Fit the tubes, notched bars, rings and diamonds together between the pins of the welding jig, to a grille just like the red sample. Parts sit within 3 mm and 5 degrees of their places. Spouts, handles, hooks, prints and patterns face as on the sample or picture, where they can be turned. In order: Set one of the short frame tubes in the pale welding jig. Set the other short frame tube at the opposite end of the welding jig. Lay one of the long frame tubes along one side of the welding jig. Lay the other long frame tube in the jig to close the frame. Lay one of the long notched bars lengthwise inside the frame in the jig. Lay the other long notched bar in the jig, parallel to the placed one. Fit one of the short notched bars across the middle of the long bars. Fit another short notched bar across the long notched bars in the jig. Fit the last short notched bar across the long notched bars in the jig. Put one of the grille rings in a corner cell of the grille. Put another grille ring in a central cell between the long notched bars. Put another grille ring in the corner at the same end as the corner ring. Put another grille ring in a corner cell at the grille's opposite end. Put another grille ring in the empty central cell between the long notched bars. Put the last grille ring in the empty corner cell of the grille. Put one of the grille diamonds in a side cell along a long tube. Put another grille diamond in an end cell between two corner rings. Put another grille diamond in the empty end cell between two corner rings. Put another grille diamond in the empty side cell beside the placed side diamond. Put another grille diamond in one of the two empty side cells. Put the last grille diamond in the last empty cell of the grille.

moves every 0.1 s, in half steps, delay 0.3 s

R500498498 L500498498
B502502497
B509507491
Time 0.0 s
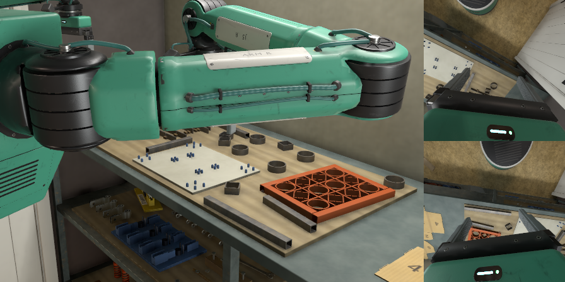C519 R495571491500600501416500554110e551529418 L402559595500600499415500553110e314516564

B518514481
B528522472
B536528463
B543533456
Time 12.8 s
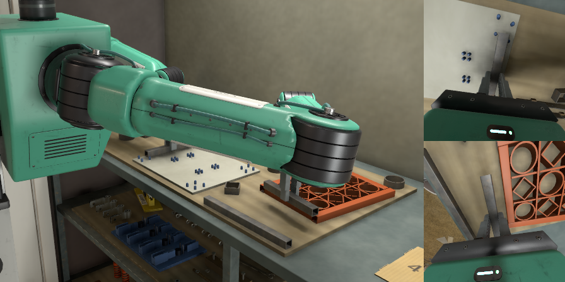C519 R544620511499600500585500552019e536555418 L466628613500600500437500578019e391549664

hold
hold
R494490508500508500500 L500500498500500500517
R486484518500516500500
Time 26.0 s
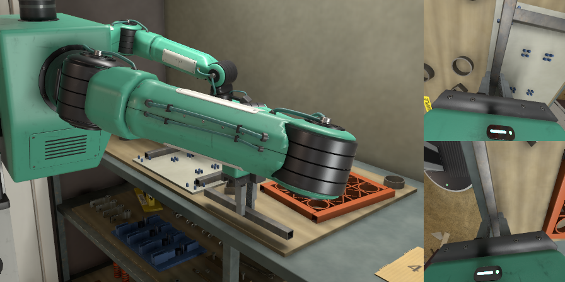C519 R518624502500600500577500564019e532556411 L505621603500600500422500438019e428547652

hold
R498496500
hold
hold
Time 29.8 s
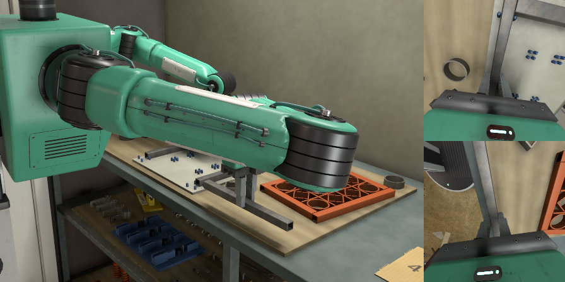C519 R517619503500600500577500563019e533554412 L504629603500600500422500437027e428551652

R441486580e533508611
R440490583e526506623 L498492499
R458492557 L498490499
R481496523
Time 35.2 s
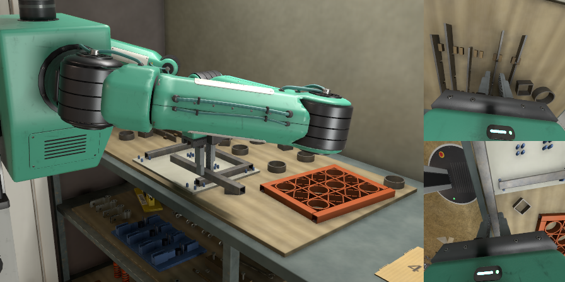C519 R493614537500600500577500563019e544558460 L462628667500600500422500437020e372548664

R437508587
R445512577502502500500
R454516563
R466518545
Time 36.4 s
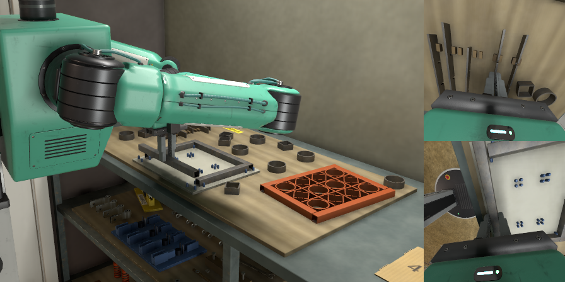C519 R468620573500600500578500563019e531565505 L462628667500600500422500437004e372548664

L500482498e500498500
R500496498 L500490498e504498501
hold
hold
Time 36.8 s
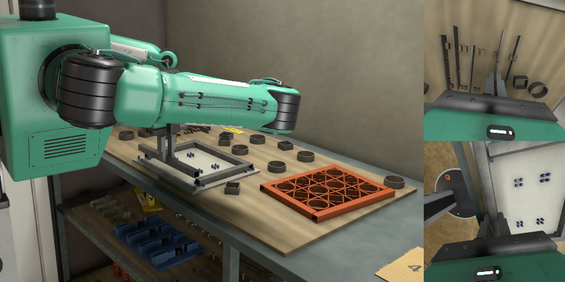C519 R468620573500600500578500563019e531564505 L462621667500600500422500437004e371545664

hold
hold
hold
hold
R501496496
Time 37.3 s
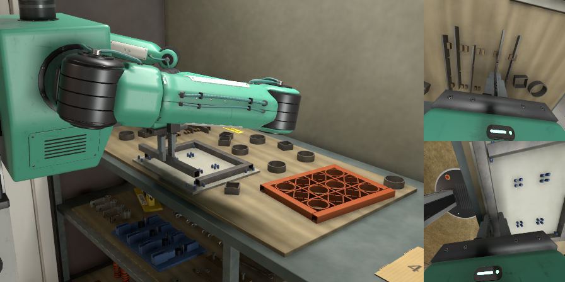C519 R468620573500600500578500563019e531564505 L462620667500600500422500437004e371545664

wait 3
R498498499
R498500499
R498502499
R498506499
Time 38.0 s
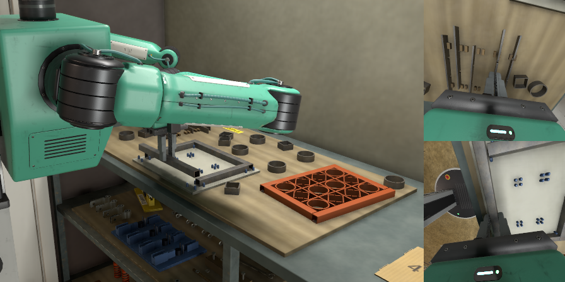C519 R468620573500600500578500563019e531564505 L462620667500600500422500437004e371545664

R498508499
R499508496
R499508496
R499508496
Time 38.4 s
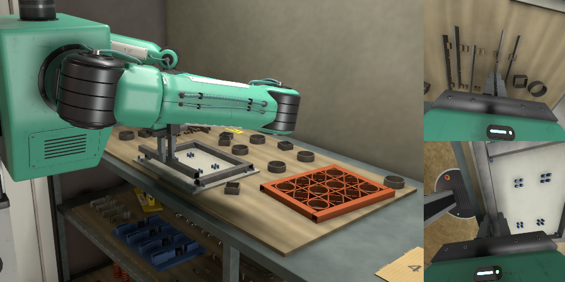C519 R468622573500600500578500563019e531565505 L462620667500600500422500437004e371545664

R499508496
R499508496
R500508498
R500508498
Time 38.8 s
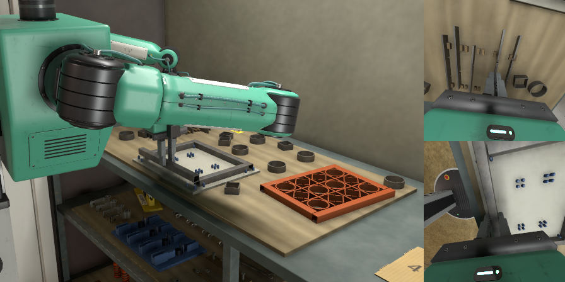C519 R468624573500600500578500563019e530566505 L462620667500600500422500437004e371545664

R498508499
R497508497
R499506496
R499506496
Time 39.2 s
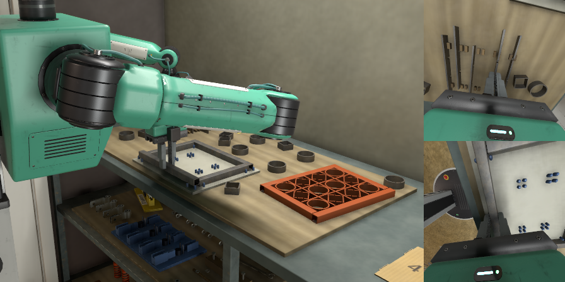C519 R468626573500600500578500563019e530568505 L462620667500600500422500437004e371545664

hold
hold
hold
R500496498
hold
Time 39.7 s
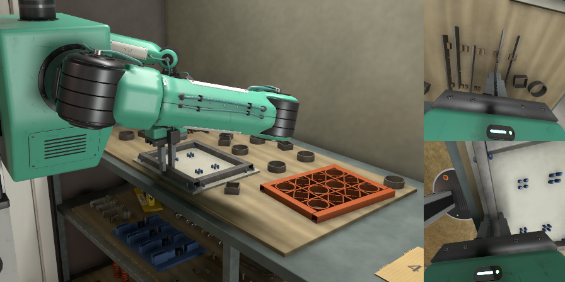C519 R468628573500600500578500562019e530569505 L462620667500600500422500437004e371545664

hold
hold
R499498496500500500517
hold
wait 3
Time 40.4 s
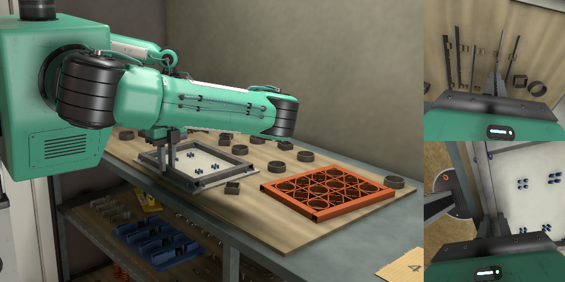C519 R468628573500600500578500563031e530568505 L462620667500600500422500437004e371545664

R500496498
R499490496
R499474496
R500460498
R513460501
R530474503
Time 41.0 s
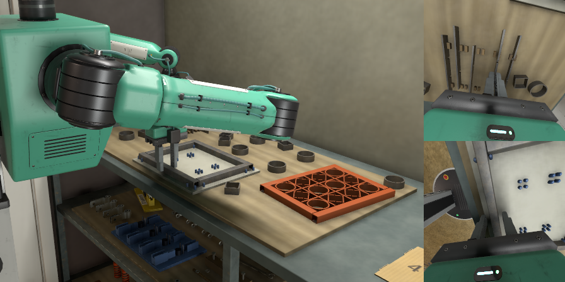C519 R468627573500600500578500563036e530568505 L462620667500600500422500437004e371545664

R553482508
R573484511 L499496496
R590482515
R599482517
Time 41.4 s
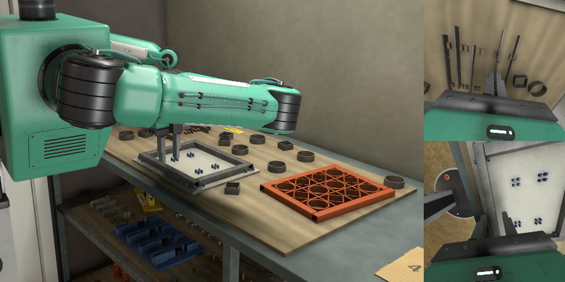C519 R470620574500600500578500563036e532564504 L462620667500600500422500437004e371545664

R603482518 L501490485
R601484519 L507482468
R603486516 L513478445
R603486518 L518478423
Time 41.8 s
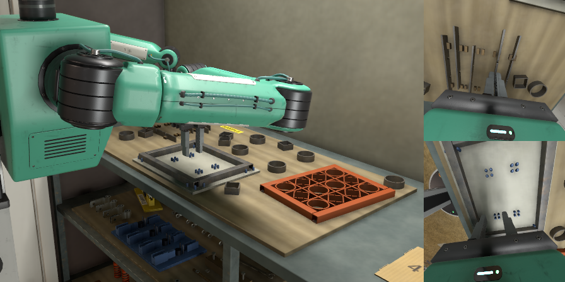C519 R488617577500600500578500563036e536560497 L462620666500600500422500437004e371545664

R603486518 L521480408
R601488519 L523480400
R601492519 L522484398e548494501
R603492518 L522488396e555492499
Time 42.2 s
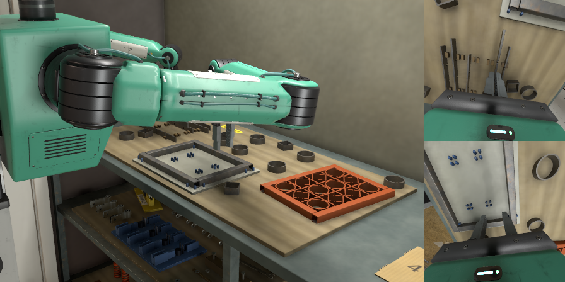C519 R510614582500600500578500563036e538557493 L464617656500600500422500437004e373544664

R603492518 L524490395e562496499
R601494519 L524494395e569502496
R593494517 L524496395e570502493
R578500514 L522500396e576502490
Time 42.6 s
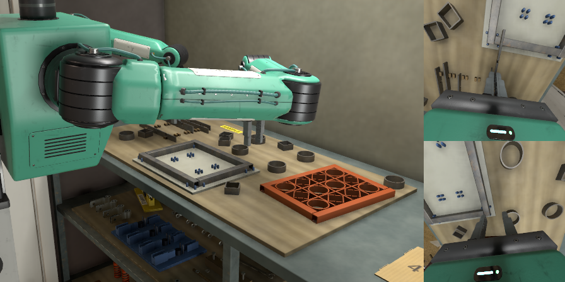C519 R532612586499600500578501563036e538555493 L469614636500600500422500437004e382543664

R560500510 L524500395e585504484
R541500507 L524502395e586506481
R521504501 L522508396e589508476
R508500500 L524510395e589508470
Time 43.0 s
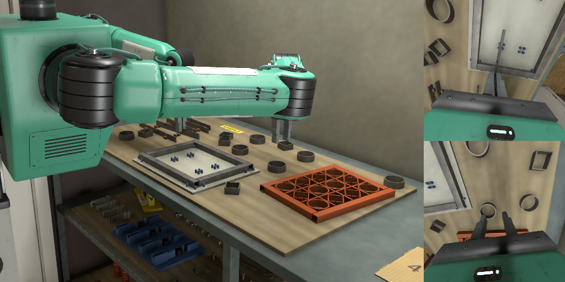C519 R552612590499600500578501563036e536554498 L474614615500600500422500437003e397543663

L522514404e585514467
L517514420e571518468
R497498497 L512514439e550514478
L508516457e538510480
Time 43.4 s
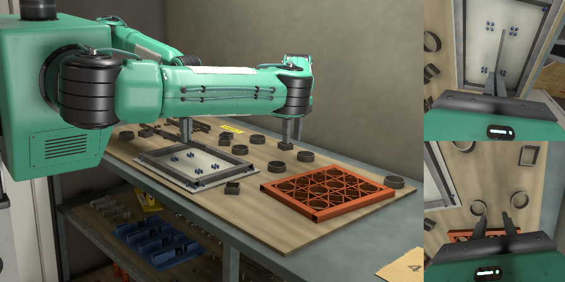C519 R558612591500600500578500563036e535554500 L480616593500600500422500437003e415545658

L504510474
hold
L497500497500500498500
hold
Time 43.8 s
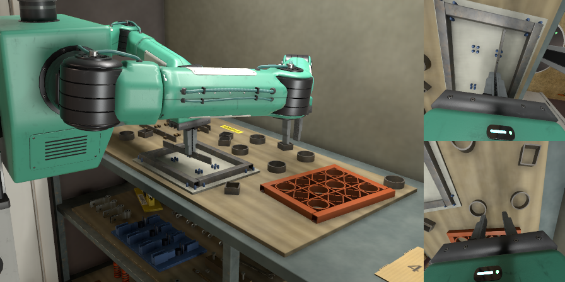C519 R558613591500600500578500563036e535554500 L482619581500600500422500437003e427547652

hold
hold
L500498500
L500500500
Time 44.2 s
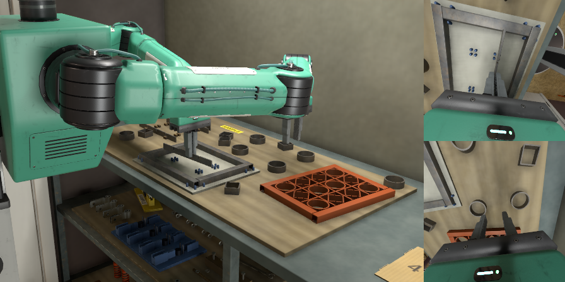C519 R558612591500600500578500563036e535554500 L483621579500600500422500437003e428548652

L498504500
L498506500
L498508499
L498508499
L498508499
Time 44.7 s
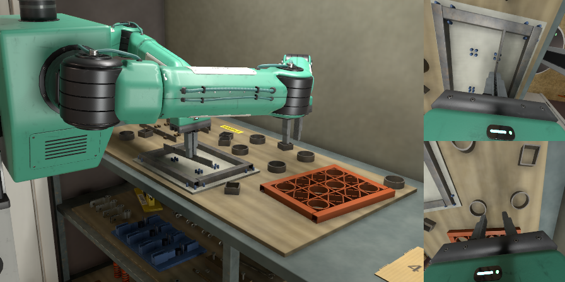C519 R558612591500600500578500563036e535554500 L483621579500600500422500437003e428548652

L500508498
L500510498
L500510498
L498508499
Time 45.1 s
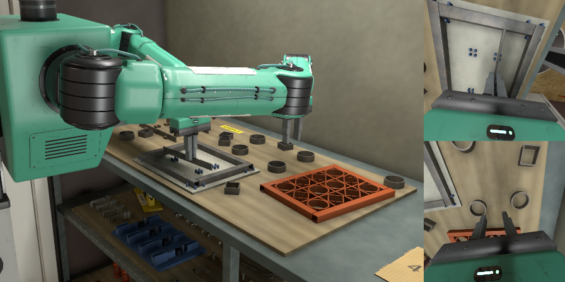C519 R558612591500600500578500563036e535554500 L483624579500600500422500437003e428549652

L498508499
L498510499
L500510498
L500508498
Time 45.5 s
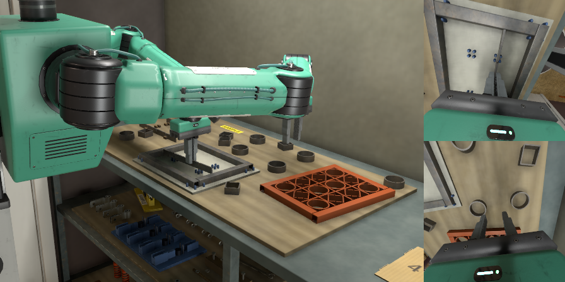C519 R558612591500600500578500563036e535554500 L483626579500600500422500437003e428551651

L500506498
hold
hold
L500498498500500500500
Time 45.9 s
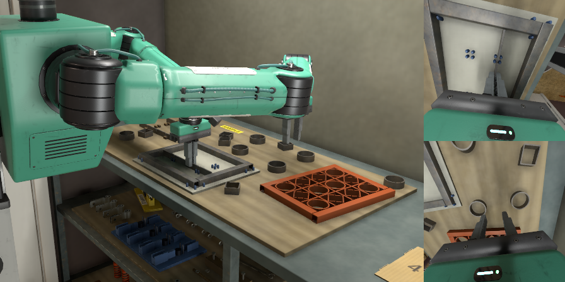C519 R558612591500600500578500563036e535554500 L483628579500600501422500437004e429552651

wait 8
L500498498500500500517
hold
hold
hold
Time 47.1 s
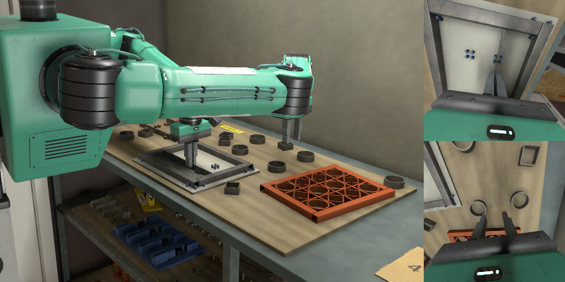C519 R558612591500600500578500563036e535554500 L483628579500600501422500437003e429552651

L498496499
L498492499
L500482498500500498500
L500466498
L495458505
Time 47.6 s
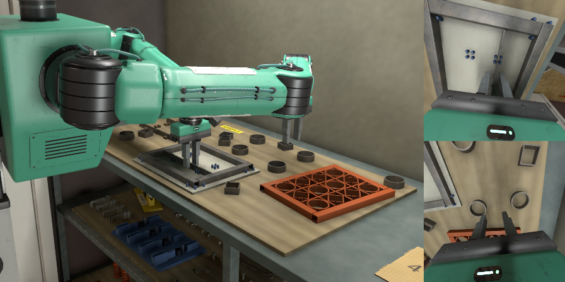C519 R558612591500600500578500563036e535554500 L483628579500600500422500437020e429552651

L489464521
L483472541
L475476566
L469478584
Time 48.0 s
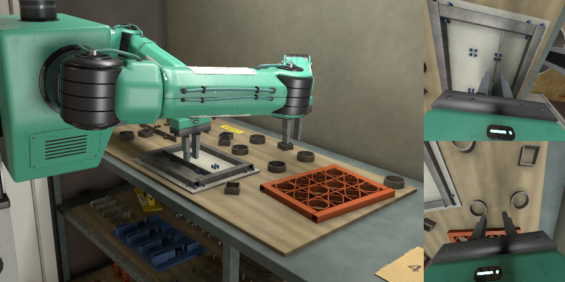C519 R558612591500600500578500563036e535554500 L483622580500600500422500437020e428549652

L464480595
L463480600e403484532
L463484602e403484524
L463486602
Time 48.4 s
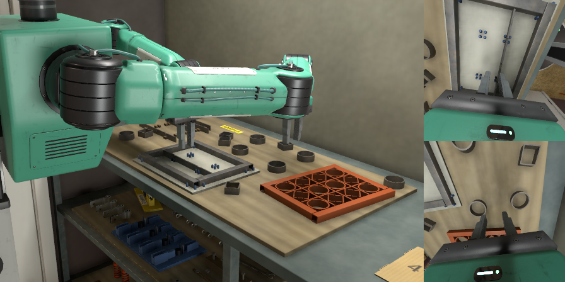C519 R558612591500600500578500563036e535554500 L478617592501600500422500437020e414546658

L463490600500500502500
L463492600
L463498602
L461500602
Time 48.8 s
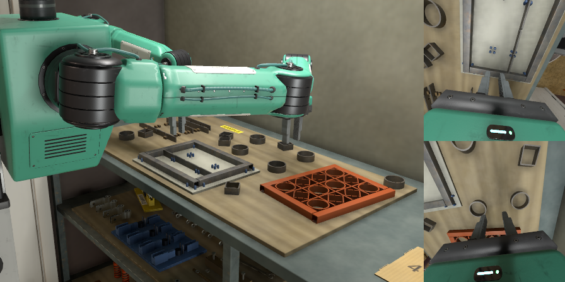C519 R557612591500600500578500563036e535554500 L471614614501600500422500437020e393543664

Re497502505 L463502602e436498497
L465504595e448498496
L468508582e458500496
L475510566
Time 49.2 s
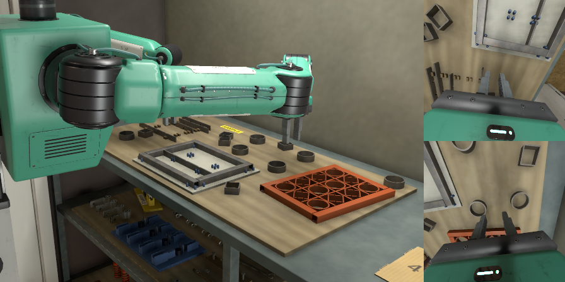C519 R558612591500600500578500563036e535554500 L463614636500600499422500437020e375544664

L483512547
L489512530
hold
L498500500
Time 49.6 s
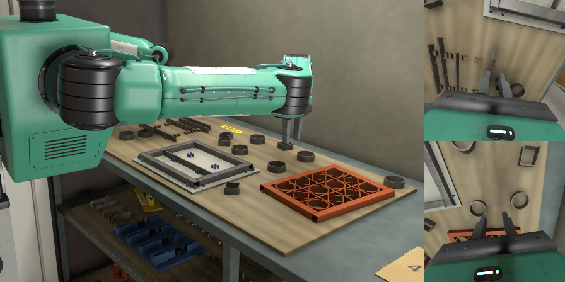C519 R557612591500600500578500563036e535554500 L456616654500600499422500437020e365544663

hold
hold
hold
L496512501
